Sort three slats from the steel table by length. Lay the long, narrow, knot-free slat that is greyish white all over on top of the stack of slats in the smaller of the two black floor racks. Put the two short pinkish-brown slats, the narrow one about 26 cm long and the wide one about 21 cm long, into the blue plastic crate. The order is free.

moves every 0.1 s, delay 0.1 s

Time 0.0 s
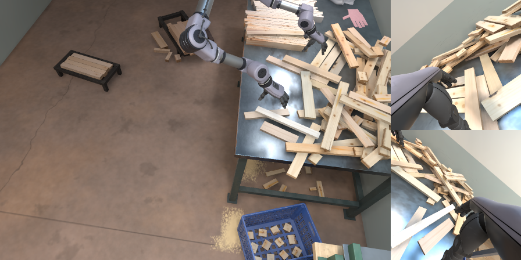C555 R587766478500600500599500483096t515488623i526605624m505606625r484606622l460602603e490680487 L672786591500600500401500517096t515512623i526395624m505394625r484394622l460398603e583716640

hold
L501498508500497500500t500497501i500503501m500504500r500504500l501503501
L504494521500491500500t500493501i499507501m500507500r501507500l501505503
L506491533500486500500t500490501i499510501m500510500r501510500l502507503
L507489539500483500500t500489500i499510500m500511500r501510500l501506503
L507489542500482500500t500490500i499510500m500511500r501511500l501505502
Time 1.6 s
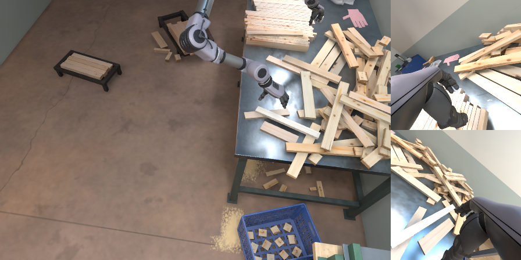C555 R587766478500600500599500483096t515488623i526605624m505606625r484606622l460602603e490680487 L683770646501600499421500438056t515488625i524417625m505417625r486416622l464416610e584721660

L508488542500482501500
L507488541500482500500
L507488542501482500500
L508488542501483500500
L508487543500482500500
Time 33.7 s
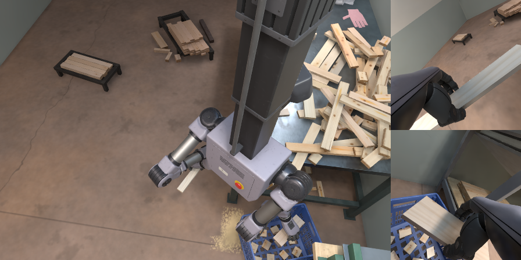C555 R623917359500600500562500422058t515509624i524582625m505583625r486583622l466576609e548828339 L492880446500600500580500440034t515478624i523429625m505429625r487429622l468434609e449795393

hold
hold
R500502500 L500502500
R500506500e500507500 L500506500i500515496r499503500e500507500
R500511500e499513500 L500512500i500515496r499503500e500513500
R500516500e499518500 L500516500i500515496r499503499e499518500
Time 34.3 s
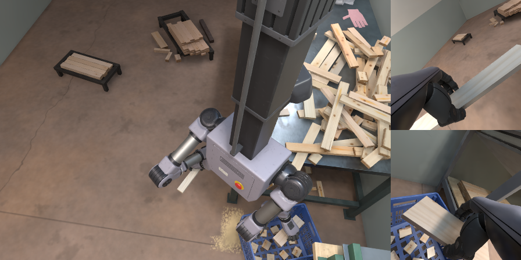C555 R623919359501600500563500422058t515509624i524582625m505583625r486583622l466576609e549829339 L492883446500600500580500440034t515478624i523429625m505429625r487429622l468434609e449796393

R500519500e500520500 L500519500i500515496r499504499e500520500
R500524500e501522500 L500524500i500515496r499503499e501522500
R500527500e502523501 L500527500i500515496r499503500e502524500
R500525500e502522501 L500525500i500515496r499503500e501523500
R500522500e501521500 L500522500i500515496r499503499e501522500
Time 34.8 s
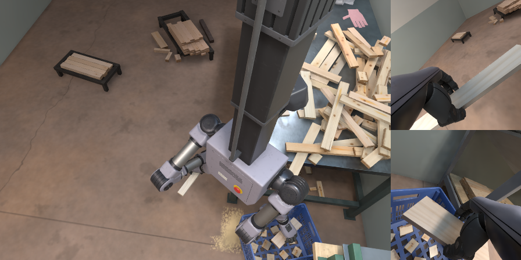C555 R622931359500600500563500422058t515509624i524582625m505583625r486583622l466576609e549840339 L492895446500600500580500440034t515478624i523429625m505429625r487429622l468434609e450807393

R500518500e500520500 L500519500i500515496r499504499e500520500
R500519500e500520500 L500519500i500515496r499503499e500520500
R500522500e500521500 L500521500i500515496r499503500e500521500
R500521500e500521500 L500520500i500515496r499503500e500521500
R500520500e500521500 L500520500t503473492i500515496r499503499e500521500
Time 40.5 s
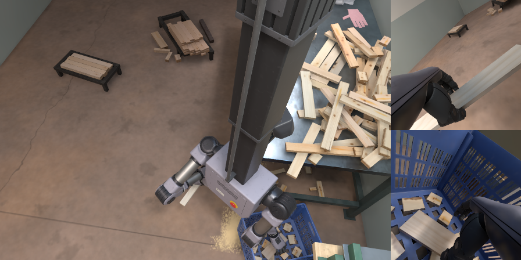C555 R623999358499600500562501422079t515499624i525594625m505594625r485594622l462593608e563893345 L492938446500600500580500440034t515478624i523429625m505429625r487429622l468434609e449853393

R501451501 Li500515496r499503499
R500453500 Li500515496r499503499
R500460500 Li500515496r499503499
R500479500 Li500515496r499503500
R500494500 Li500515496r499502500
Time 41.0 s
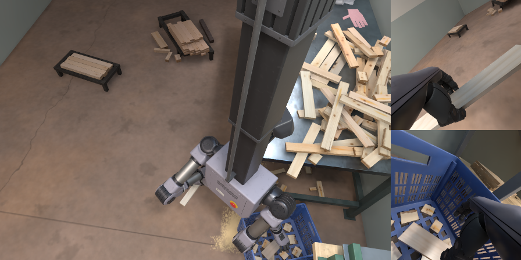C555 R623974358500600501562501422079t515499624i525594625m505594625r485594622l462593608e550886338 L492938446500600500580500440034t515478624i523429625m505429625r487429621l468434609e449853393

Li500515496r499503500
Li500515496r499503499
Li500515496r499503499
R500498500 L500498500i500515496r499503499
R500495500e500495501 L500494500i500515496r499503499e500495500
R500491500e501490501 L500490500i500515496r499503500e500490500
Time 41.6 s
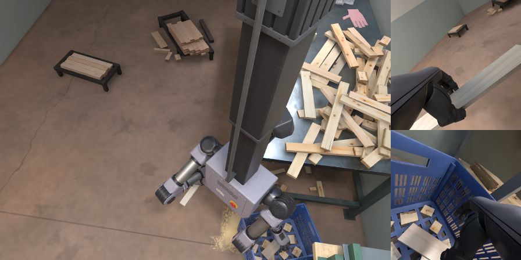C555 R623973358500600500562500422079t515499624i525594625m505594625r485594622l462593608e549885338 L493937446500600500580500440034t515478624i523429625m505429625r487429622l468434609e449853393

R500488501e501487501 L500488500i500515496r499503500e500487500
R500485501e501485500 L500486500i500515496r499503500e500485500
R500482500e500481500 L500481500i500515496r499504499e500481500
R500479499e500479500 L500478500i500515496r499504499e499479500
R500476500e499478499 L500476500i500515496r499504499e499478500
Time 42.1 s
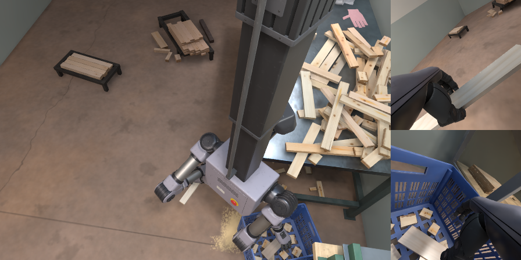C555 R623965358500600500562500422079t515499624i525594625m505594625r485594622l462593608e549878338 L493929446500600500580500440034t515478624i523429625m505429625r487429622l468434609e449845393

R500473500e498478499 L500473500i500515496r499503499e498476500
R500477500e499479500 L500476500i500515496r499503499e499478500
R500479500e500479500 L499479500i500515496r499503499e499479501
R500479500e500479500 L500480500i500515496r499503499e500479501
R500479500e500479500 L500479500i500515496r499503500e500479500
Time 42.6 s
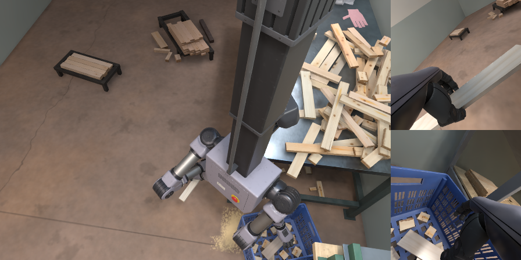C555 R623953358500600500562500422079t515499624i525594625m505594625r485594622l462593608e548866338 L492918446500600500580500440034t515478624i523429625m505429625r487429621l468434609e449833393

R500480500e500480500 L500479500i500515496r499502500e500479500
R500481500e501480501 L500480500i500515496r499503500e500480500
R500480500e501479500 L500479500i500515496r499503499e500479500
R500478500e500479500 L500478500i500515496r499503499e500479500
R500478500e500479500 L500479500i500515496r499503499e500479500
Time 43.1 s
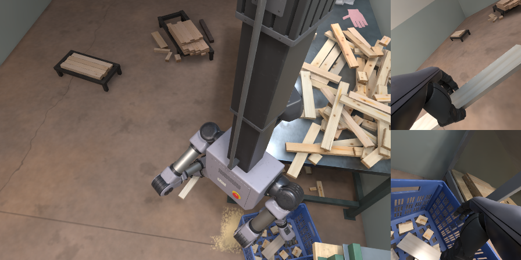C555 R623941358500600500562500422079t515499624i525594625m505594625r485594622l462593608e548855338 L493905446500600500580500440034t515478624i523429625m505429625r487429622l468434609e449822393

R500480500e501479501 L500480500i500515496r499503499e500479500
R500479501e501479501 L500478500i500515496r499503499e500478500
R500479501e500479500 L500478500i500515496r498503500e500478500
R500478500e499479500 L500478500i500515496r498502500e499478500
R500479499e500479500 L500479500i500515496r498502500e499479501
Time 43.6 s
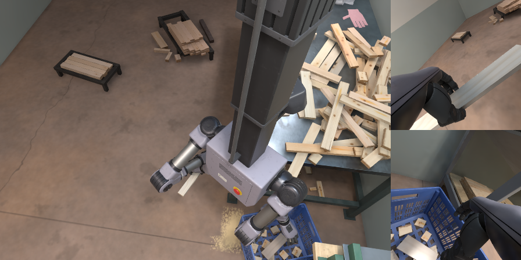C555 R623929359500600500562500422079t515499624i525594625m505594625r485594622l462593608e548844338 L493894446500600500580500440034t515478624i523429625m505429625r487429622l468434609e449811393

R500480500e500479500 L500479500i500515496r499503499e500479501
R500480500e501479500 L500480500i500515496r499503499e500479500
R500478500e500479500 L500478500i500515496r499503499e500479500
R500479500e500479500 L500478500i500515496r498503500e500479500
R500480500e500479500 L500479500i500515496r498502500e500479500
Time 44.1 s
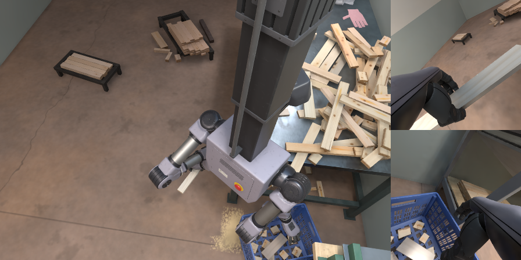C555 R623919358500600500562500422079t515499624i525594625m505594625r485594622l462593608e548832338 L493884446500600500580500440034t515478624i523429625m505429625r487429621l468434609e449799393

R500479500e500479500 L500479500i500515496r498503500e500479500
R500479500e500479500 L500479500i500515496r499503499e500479500
R500478500e500479500 L500478500i500515496r499503499e499478500
R500479500e500479500 L500479500i500515496r499503499e500479500
R500479500e500479500 L500479500i500515496r498503499e500479500
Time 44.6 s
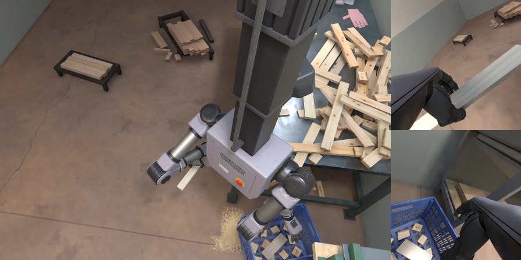C555 R623908358500600500562500422079t515499624i525594625m505594625r485594622l462593608e548821338 L493872446500600500580500440034t515478624i523429625m505429625r487429622l468434609e449788393

R500479500e500479500 L500478500i500515496r498503500e500478500
R500479500e500479500 L500479500i500515496r498502500e499479501
R500480500e500479500 L500479500i500515496r498502500e500479501
R500481500e501480501 L500480500i500515496r498503499e500480500
R500479500e500479500 L500479500i500515496r498503499e500479500
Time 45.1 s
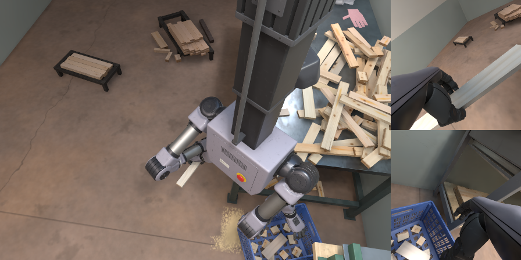C555 R623896358500600500562500422079t515499624i525594625m505594625r485594622l462593608e548810338 L493860446500600500580500440034t515478624i523429625m505429625r487429622l468434609e449777393

R500479500e500479500 L500479500i500515496r498503499e500479500
R500479500e500479500 L500478500i500515496r498503500e500478500
R500479501e500479501 L500479500i500515496r498502500e500479500
R500479500e500479500 L500479500i500515496r498503500e500479500
R500480500e500480500 L500480500i500515496r498503499e500480500
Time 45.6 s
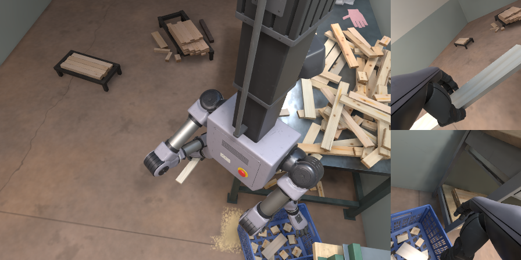C555 R623885358500600500562500422079t515499624i525594625m505594625r485594622l462593608e548798338 L493850446500600500580500440034t515478624i523429625m505429625r487429622l468434609e449765393

R500481500e501480500 L500481500i500515496r498503499e500480500
R500484500e502481501 L500484500i500515496r498503499e501481500
R500488500e502484501 L500487500i500515496r498503500e501484500
R500491500e501489500 L500490500i500515496r498502500e500489500
R500494500e500494500 L500494500i500515496r498503500e500494500
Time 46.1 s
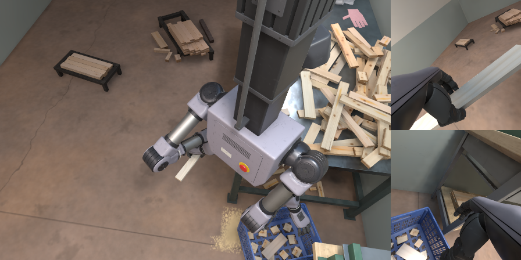C555 R623876358500600500562500422079t515499624i525594625m505594625r485594622l462593608e549788338 L493840446500600500580500440034t515478624i523429625m505429625r487429622l468434609e449755393

L500497500i500515496r498503499
Li500515496r498503499
R500499500 Li500515496r498503499
Li500515496m500508498r498503500
Li500515496r498502500
Li500515496r498503499 B499501500
Li500515496m500509497r498503499 B497505500
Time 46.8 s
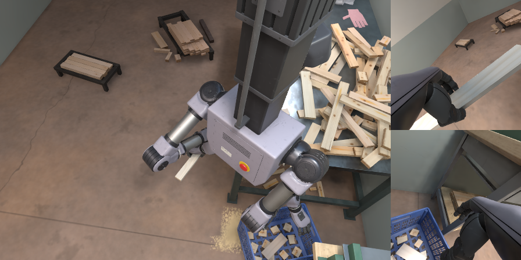C555 R623875358500600500562500422079t515499624i525594625m505594625r485594622l462593608e549787338 L492839446500600500580500440034t515478624i523429625m505429626r487429622l468434609e449754392

Li500514496r498503499 B491512501
Li500514496r498502500 B485522503
Li500514496r498502500 B479531504
Li500515496r498503500 B473538504
Lt503471491i500516496r498503499 B469544504
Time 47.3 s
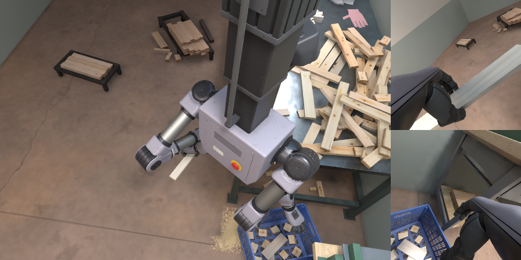C555 R616875360500600500563500422079t515499624i525594625m505594625r485594622l462593608e539787340 L485839447500600500580500441034t515478624i523429625m505429625r487428622l468434609e439754394

L499499500i500516496r498504499 B465550505
Li500516496r498504499 B463553505
Li500516496r498503499 B461555506
Li500516496r498503499 B461555506
Li500516496r498503500 B462554506
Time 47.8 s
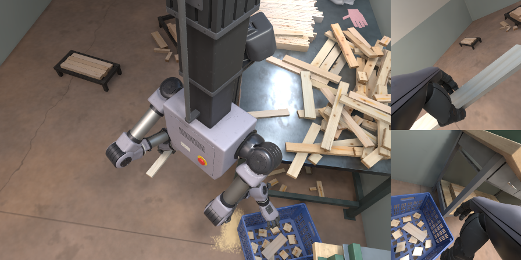C555 R586875367500600500564500423079t515499624i525594625m505594625r485594622l462593608e508787346 L453839452500600500581500442034t515478624i523429625m505429625r487429621l468434609e407754398

Li500516496r498502500 B463552505
Li500516496r498503500 B467547505
Lt503472491i500516496r498503499 B471541504
Lt503472492i500515496r498503499 B476535504
Li500515496r498503499 B481528503
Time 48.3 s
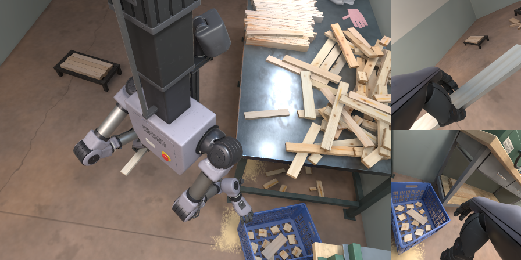C555 R550875375500600500566500425079t515499624i525594625m505594625r485594622l462593608e477787351 L415839457500600500583500444034t515478624i523429625m505429625r487428622l468434609e374754401

Li500516496r498503500 B486520502
Li500516496r498503500 B493510501
Li500515496r498503500
Li500515496r498503499
Lt503473492i500515496r498503499
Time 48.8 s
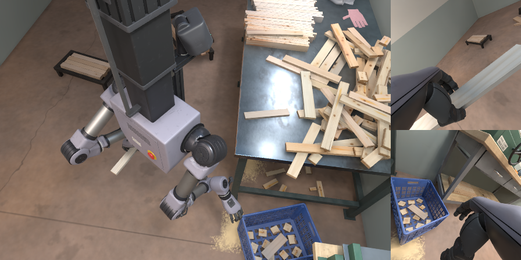C555 R539875377500600500566500425079t515499624i525594625m505594625r485594622l462593608e466787353 L404839458500600500583500444034t515478624i523429625m505429625r487428622l468434609e364754402

Li500515496r498503499
Li500515496r498503500
Lt502472492i500515496r498503500
Li500515496r498503499
Li500515496r498503499
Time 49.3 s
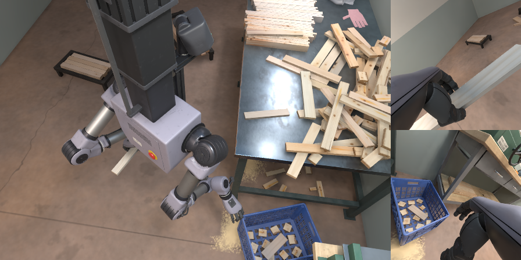C555 R540875377500600500566500425079t515499624i525594625m505594625r485594622l462593608e466787353 L404839458500600500583500444034t515478624i523429625m505429625r487429622l468434609e364754402

Li500515496r498503499
Li500515496r498503500
R504493503500497500500t500504500i500496500m500496500r500498500l501494502 Lt503472492i500515496r498503500
R512480507500491500500t500506500i499494500m500495500r500496500 Li500515496r498503500
R519469512500486500500t500506500m500495500 Li500515496r498503499
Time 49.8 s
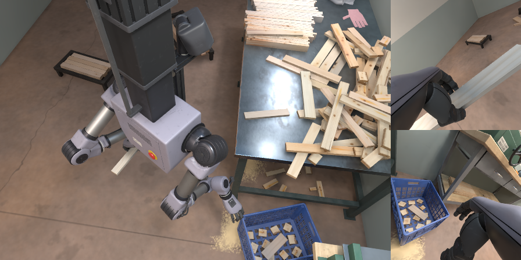C555 R540874377500600500567500426077t515500624i525593625m505593625r485594622l463592608e466787353 L404839458500600500583500444034t515478624i523429625m505429625r487428622l468434609e364754402

R523463516500483500500t500502500i500499500m500499500r500496500 Li500515496r498504499
R524462518500481500500t500512500i500494500m500496500r500496500l500499500 Li500515496r498503499
R524462520500481500500t500502500i500498500m500499500r500500499 Li500515496r498503499
R523462521500481500500t500507500i500495500m500497500r500498500 Li500515496r498503499
R523463522500481500500t500496500i500501500m500499500 Li500515496r498503500
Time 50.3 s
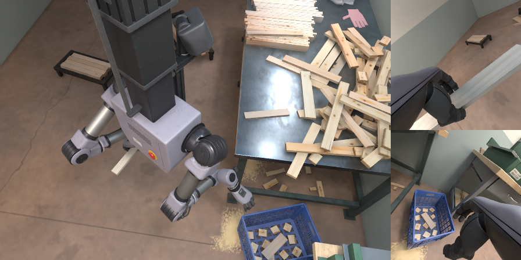C555 R552855386499600500587500450059t515511624i524585625m505587625r486588622l464586609e467786351 L404839458500600500583500444034t515478624i523429625m505429625r487429621l468434609e364754402

R522465524500481499500r500498500 Li500515496r498502500
R521467525500481499500i500502500 Li500515496r498502500
R520468527500481500500 Li500515496r498503499
R521467529500480500500 Li500515496r498503499
R520468532501480500500 Li500515496r498503499
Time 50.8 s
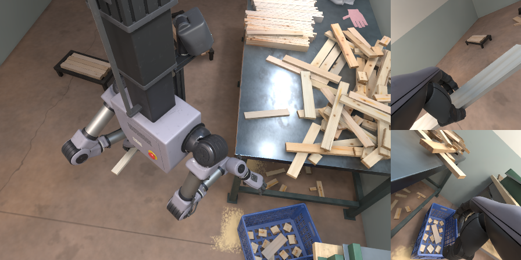C555 R564836398500600499599500484063t515508624i524586625m505586625r486586622l464586609e474790354 L404839458500600500583500444034t515478624i523429625m505429625r487428622l468434609e364754402

R519470533501481500500 Li500515496r498503500
R518473534500481500500 Li500515496r498502500
R517474536500481500500 Li500515496r498503500
R517475538500481500500 Li500515496r498503499
R515477539500481500500 Li500515496r498503499
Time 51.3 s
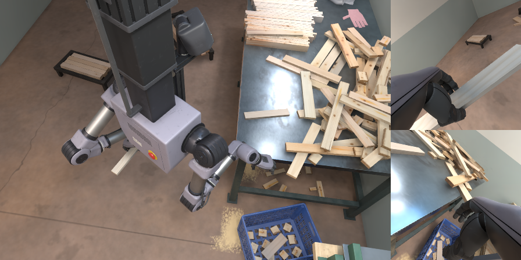C555 R574820416500600500598500520063t515507624i524586625m505586625r486587622l464586609e487796366 L404839458500600500583500444034t515478624i523429625m505429625r487428622l468434609e364754402

R514479540500480500500 Li500515496r498503499
R514482540500481500500 Li500515496r498503500
R513484540500481500500 Li500515496r498502500
R512485541501481500500 Li500515496r498503500
R511488540501481501500 Li500515496r498503499
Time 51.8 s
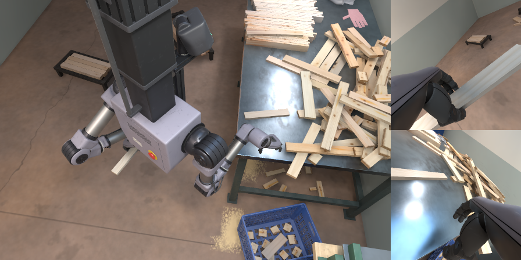C555 R582810438500600499585500553063t515507624i524586625m505586625r486587622l464586609e503798383 L404839458500600500583500444034t515478624i523429625m505429625r487428622l468434609e364754402

R510490541500481500500 Li500515496r498503499
R509492540500482500500 Li500515496r498503499
R508494541501481500500 Li500515496r498503500
R508496540501481500500 Li500515496r498502500
R508497540501481500500 Li500515496r498503500
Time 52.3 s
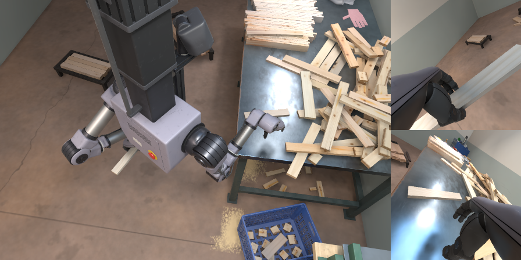C555 R587805457500600499564501577063t515507624i524586625m505586625r486587622l464586609e517794399 L404839458500600500583500444034t515478624i523429625m505429625r487429621l468434609e364754402

R507499540501481500500 Li500515496r498503499
R507500541501481500500 Li500515496r498503499
R506502540500481500500 Li500515496r498503499
R506503539500481500500 Li500515496r498503500
R505505539501481500500 Li500515496r498502500
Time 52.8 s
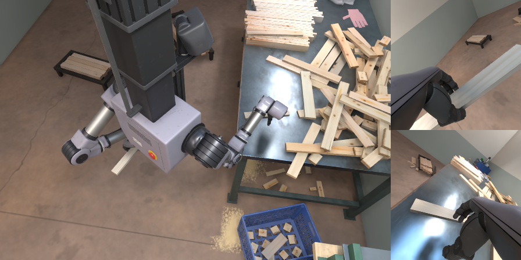C555 R592804481500600499529501596063t515507624i524586625m505586625r486587622l464586609e528786413 L404839458500600500583500444034t515478624i523429625m505429625r487429621l468434609e364754402

R505507539501482500500 Li500515496r498503500
R505510537501483500500 Li500515496r498503499
R504513532501485499500 Li500515496r498503499
R502513521501489499500 Li500515496r498503499
R500507509 Li500515496r498503500
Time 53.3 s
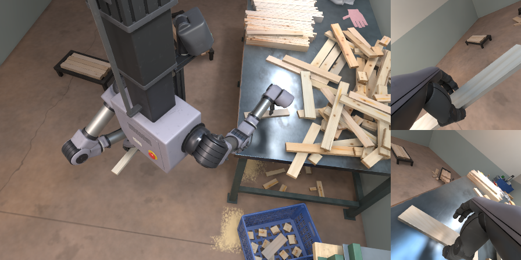C555 R595809501500600500496500600063t515507624i524586625m505586625r486587622l464586609e539773425 L405839458500600500583500444034t515478624i523429625m505429625r487429621l468434609e364754402

Li500515496r498502500
Li500515496r498503500
R500501500 Li500515496r498503499
R500508500 Li500515497r498503499
R501521498500501500500 Li500515497r498503499
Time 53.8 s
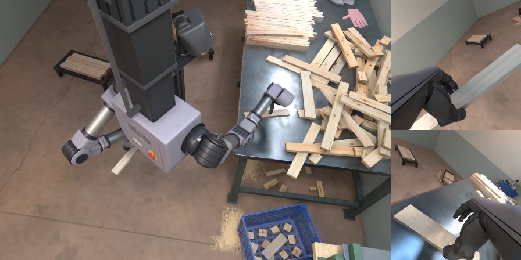C555 R595810503500600500491500600063t515507624i524586625m505586625r486587622l464586609e540771427 L404839458500600500583500444034t515478624i523429625m505429625r487428622l468434609e364754402

R501529497499502501500 Li500515496m500510497r498503500
R500530498 Lt503473492i500515496r498502500
R501523500 Lt503475493i500514496m500509497r498502500
R501517500 Li500514497r498503499
R500510500 Lt502475493i500514497r498503499
